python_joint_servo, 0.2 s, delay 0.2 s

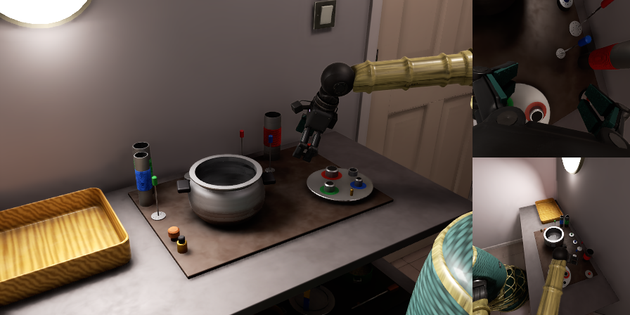R joints 141 56 50 114 101 66 10, 730 -295 121, 40 8 -91, 61 -77 20, 112. Torso joints 404. Base. Camera -68 653 702, 67 -59 -45, -66 -75 -2
arm.servo_j([2.459, 0.980, 0.877, 1.983, 1.756, 1.152, 0.174])
arm.gripper.move(0.112)
torso.move(0.404)
base.move(0.000, 0.000, 0.000)

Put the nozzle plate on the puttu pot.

arm.servo_j([2.468, 0.983, 0.836, 1.934, 1.943, 1.389, 0.049])
